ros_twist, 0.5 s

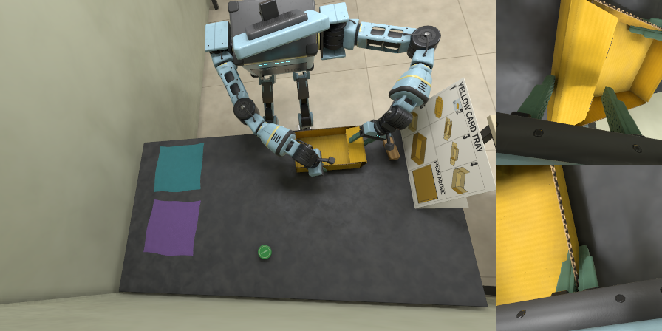R 585 178 818, -2 40 -91, 100 2 -2, 2. L 487 326 876, 2 -54 -84, 1 -84 54, 63. Base. Camera 1021 102 2036, -36 -20 -91, -2 98 -21

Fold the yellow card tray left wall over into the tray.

right_twist: {linear: {x: 0.000, y: 0.000, z: 0.000}, angular: {x: 0.00, y: 0.00, z: 0.00}}
right_gripper: {position: 0.000}
left_twist: {linear: {x: 0.000, y: -0.014, z: -0.009}, angular: {x: 0.20, y: -0.01, z: 0.00}}
left_gripper: {position: 0.059}
cmd_vel: {linear: {x: 0.000, y: 0.000}, angular: {z: 0.000}}
